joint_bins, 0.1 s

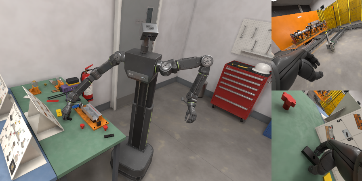R joints 8 48 -23 63 62 -26 -27, 475 -483 14, 3 -17 -98, 98 20 0, 39, tips 12 13 105, 20 65 105, 5 65 105, -8 34 55, -18 33 50. L joints 50 126 -125 129 108 35 1, 189 481 223, 37 -16 -91, -76 -61 -20, 18, tips 12 -24 105, 17 -55 105, 3 -54 105, -10 -55 102, -23 -56 92. Torso joints 933. Base. Camera 1304 507 1009, -80 -35 -49, -44 89 10

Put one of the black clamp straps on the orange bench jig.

128 129 128 129 127 127 130 124 128 128 128 128 128 128 128 128 128 128 128 128 128 128 128 128 128 128 128 128 128 128 58 128 128 128 128 128 128 128 128 128 128 128 128 128 128 128 128 128 128 128
